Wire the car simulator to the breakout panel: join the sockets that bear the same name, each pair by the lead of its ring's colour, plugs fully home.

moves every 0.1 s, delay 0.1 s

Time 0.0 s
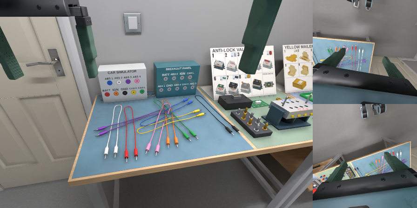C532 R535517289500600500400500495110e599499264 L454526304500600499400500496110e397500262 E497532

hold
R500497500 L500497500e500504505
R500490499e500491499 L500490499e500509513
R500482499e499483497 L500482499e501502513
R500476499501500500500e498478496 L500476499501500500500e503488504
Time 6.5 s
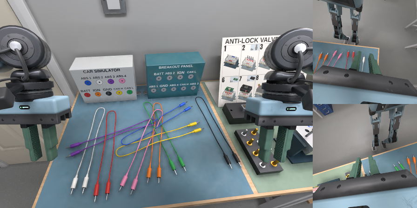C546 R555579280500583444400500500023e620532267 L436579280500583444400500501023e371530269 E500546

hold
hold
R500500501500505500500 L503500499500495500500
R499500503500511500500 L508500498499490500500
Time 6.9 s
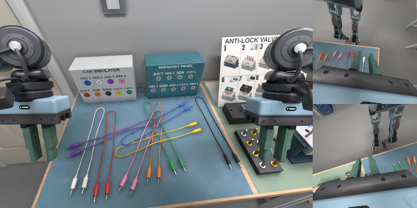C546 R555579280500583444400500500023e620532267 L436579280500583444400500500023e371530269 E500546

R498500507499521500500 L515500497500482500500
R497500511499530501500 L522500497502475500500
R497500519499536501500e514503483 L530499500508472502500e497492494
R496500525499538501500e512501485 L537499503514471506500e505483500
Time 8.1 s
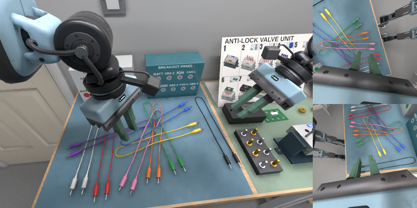C546 R549579317440580494491500600023e628534257 L481579298516598492457500409023e398511282 E500546

R492500545501539501500 L544512563498470488500e532519519
R492499542501537501500 L542518566499471486500e530525518
R492499535502535501500 L536524564501474485500e527528516
R493499528502531501500e486477510 L529527559502476485500
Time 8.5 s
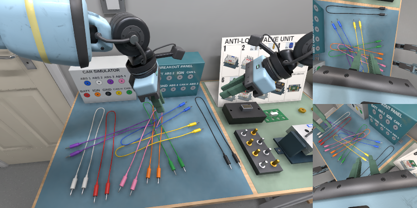C546 R546580336445578529548501588023e625530260 L501584324534594500500500400023e414519291 E500546

R494500523501529501500 L524529555503477486500
R495499519501529500500e484485513 L519531550504478488500
R496500516501528500500e487500515 L515533545505479489500
R497502514501529501500e487510518 L512535542505480489500
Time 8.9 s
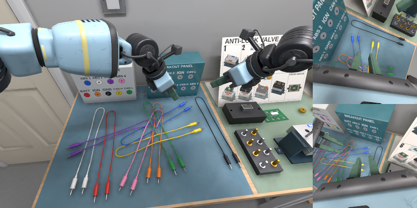C546 R544579347463577552581500559023e619521265 L513596347549586517533500406023e424530295 E500546

R498503511502533501500e485516521 L510536537505481490500
R498505507502537500500 L507536529505484492500
R498508501502539500500 L503531517504490495500
R499509495502539500500 L499525508503496497500
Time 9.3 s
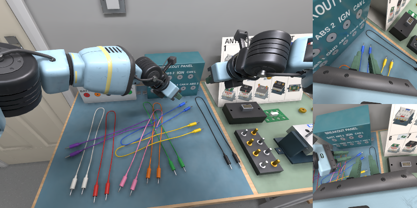C546 R542581351491576564599500515023e611526273 L518610362553577536557499418023e432541297 E500546

R500512487502539500500 L498518503
R501514483501536500500e466501521 L498511501
R502512484501528500500e473500515 L499505500
R502510488501519500500
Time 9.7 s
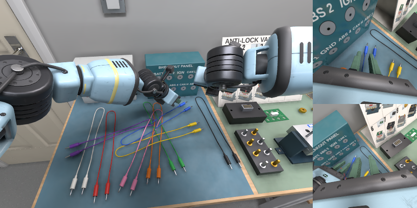C546 R542586346530574560589500455023e595526285 L518618364554574540560500420023e434545297 E500546

R501507493500510500500
R500505497
hold
hold
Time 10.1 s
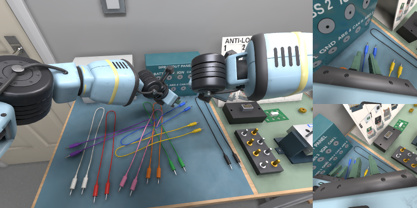C546 R542589343537574556583500444023e592527286 L518618364554574540560500420023e434545297 E500546

R500500500500500500500
L504502503
L508506505500501500500
L512511507
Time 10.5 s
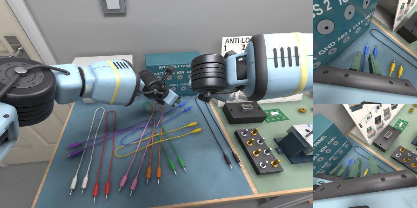C546 R542589343537574556583500444023e592527287 L520619365554574540559500420023e436548297 E500546

L514515509500501500500
L513517509500501500500
L509517506500501500500
L505512503
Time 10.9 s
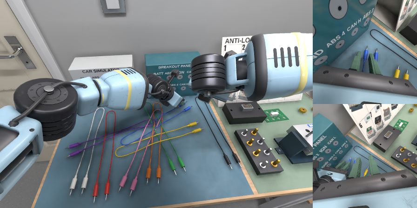C546 R542589343537574556583500444023e592527286 L524625368555574539558499419023e442556295 E500546

L502507501
L500503501
hold
hold
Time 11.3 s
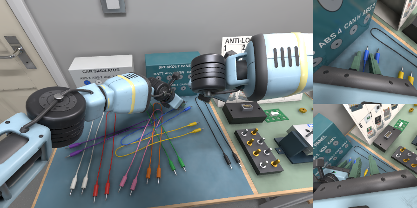C546 R542589343537574556583500444023e592527286 L525628368555574539558500418023e445560294 E500546

hold
L500502500
L500503500
hold
hold
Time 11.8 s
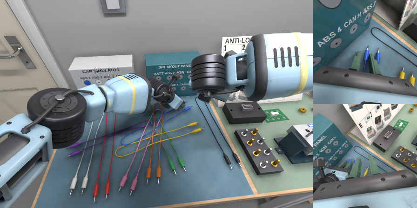C546 R542589343537574556583500444023e592527286 L525629368555574539558500419023e446561294 E500546

L500502500
L500503500
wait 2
L500502500500500501477
hold
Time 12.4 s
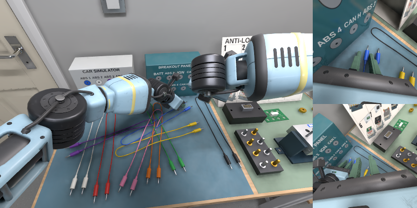C546 R542589343537574556583500444023e592527287 L525629368555574539558500419022e446561294 E500546

hold
L499502501500500500500
hold
hold
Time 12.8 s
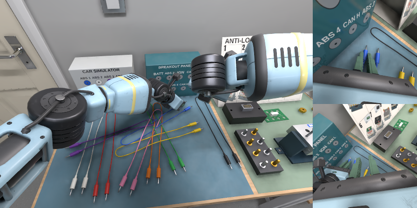C546 R542589343537574556583500444023e592527287 L526629368555574539558500418011e446561294 E500546

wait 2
R498495493500503500500 L498496500
R495489486500506500500 L496488499
R489483480500508500500 L485475496
R484482479500509500500 L471468491
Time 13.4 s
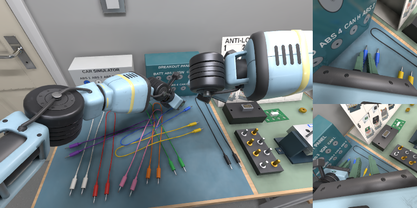C546 R541586340540574554580501440023e591526287 L525627368554574539558500418011e444558295 E500546

R479490490500510500500 L454464487
R478502506500510500500 L443466482e438456497
R476520524500510500500 L437470481e435460489
R475536539500509500500 L436475480e437469483
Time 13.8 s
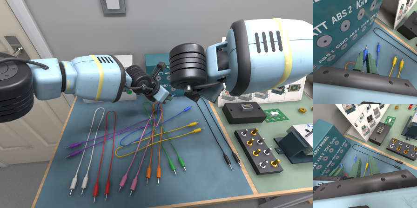C546 R532584338548574547570501428023e577527292 L503611362554574540558501419011e415537295 E500546

R478549543500508499500 L436484480e439482479
R482555539500508500500 L437491481e440492474
R489555527500506500500 L447499483e454500478
R495546513501503500500 L464499489500501500500
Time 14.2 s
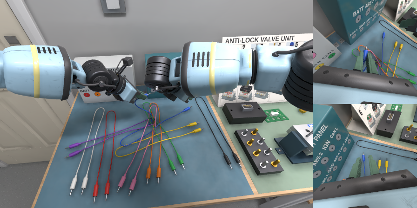C546 R524602352553575540561500420023e561539296 L479605355554574539558500419011e396531288 E500546

R499534504 L482500494
R501522501 L493500498
R501511501
R501505500
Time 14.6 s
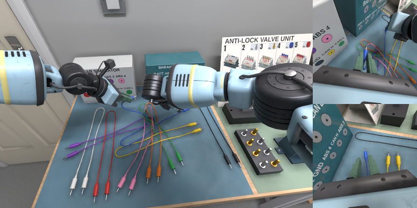C546 R522617356554574539558500419023e554549296 L469605352555574539558500418011e387532283 E500546

hold
hold
hold
R503503502500501500500
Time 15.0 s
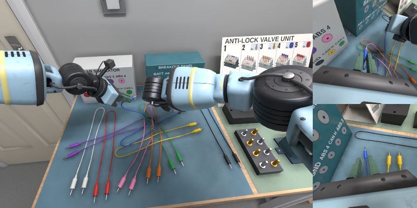C546 R522618356554574539558501419023e555550296 L469605352555574539558500418011e387532283 E500546

R506506505500502500500
R509512507500504500500
R511517508500505500500
R510520507500504500500
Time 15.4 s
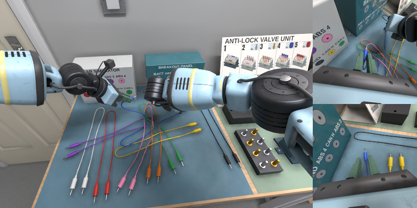C546 R525621358556574538556501417023e554552296 L469605352555574539558500418011e387532283 E500546

R508518506500503500500
R504514503
R501508501
R500504500
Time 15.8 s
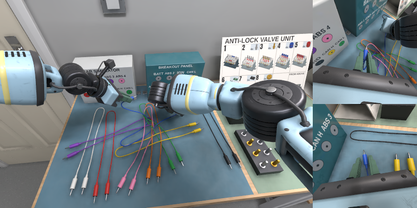C546 R528629360557574535551500414023e552558295 L469605352555574539558500418011e387532283 E500546

hold
hold
R500503500500500500477
R500502500
hold
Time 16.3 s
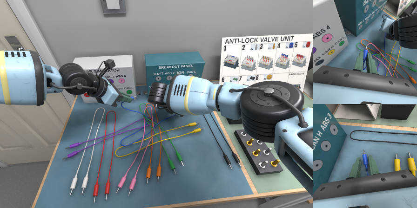C546 R528629360558574535551500414021e551558295 L469605352555574539558500418011e387532283 E500546

hold
hold
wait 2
R500495501 L500499500
R497487501500498501500 L497497501500498500500
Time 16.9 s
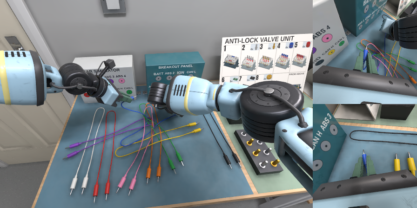C546 R528629360558574535551500414011e551558295 L469605352555574539558500418011e387532283 E500546

R488473501500492501500 L485493501500492500500
R478462499500485500500 L471490500500486500500e483490486
R465456494500480500500 L455489496500481500500e469500476
R456458490499477500500 L442490492500479500500e462504468
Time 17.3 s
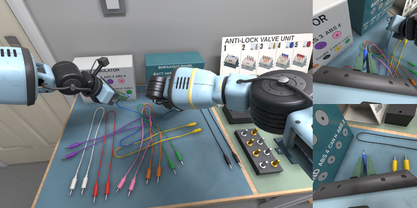C546 R523618360553574541561501421011e554550296 L463602352550574545566500425011e383529280 E500546

R453465486499476499500e496470499 L438490489500478500500
R453472485500477500500 L439491487499478500500
R458488486500477500500 L446495488499478500500
R466505490500476500500 L455499492500478500500
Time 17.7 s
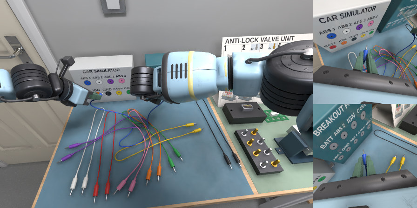C546 R504602355536574557585500447011e553538296 L437598348534574558587500450011e367530265 E500546

R479517500500476500500 L472502501500478500500
R490523509500477500500 L487502508500477500500e506502510
R496525515499477500500 L496503514500477500500e514499521
R499523518499477500500 L498503517500479500500e517497524
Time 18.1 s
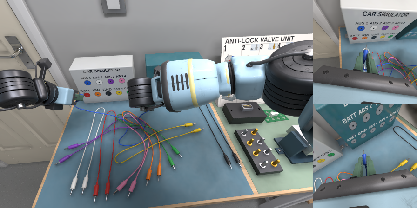C546 R493609355511574566599500484011e557541296 L424598348510574566599500486011e365533263 E500546

R499516519500480501500 L498502518500482500500
R498509518501485501500 L499500518500486500500
R498505516500492500500 L499501516
R499502513 L498500513500498500500
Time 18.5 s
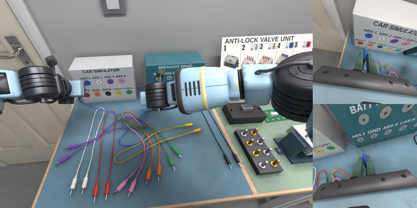C546 R492615362494574567600500508011e561544296 L423599355494574567600500508011e371533270 E500546

R498500508 L498500508
R499500505 L499500505
hold
hold
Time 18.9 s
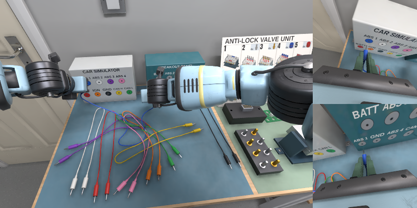C546 R492616366493574567599500511011e560545296 L422599359493574567599500510011e373533272 E500546

hold
L500500500
R500500501
R500500503 L501501503
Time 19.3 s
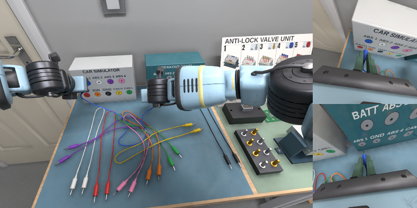C546 R492616366493574567599500510011e560545296 L422599359493574567599500510011e373533272 E500546

R499500505 L501501505
R498501506 L501502506
R498501507 L502502506
R498501507501500500500 L502502506
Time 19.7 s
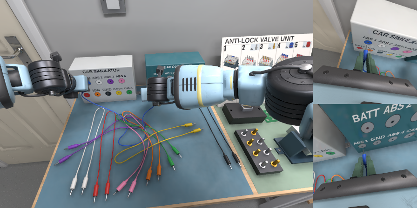C546 R492616369493574567599500510011e558546296 L423600361493574567599500510011e375534274 E500546

R499500507 L501502507
R499501508 L500501508
R499500509 L499500508
L499500505
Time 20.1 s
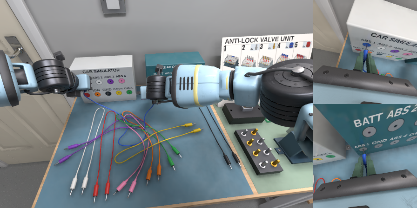C546 R491616372493574567599500510011e557547296 L423600364493574567599500510011e376534275 E500546

R500499502
hold
hold
R500500505 L500500505e503496502
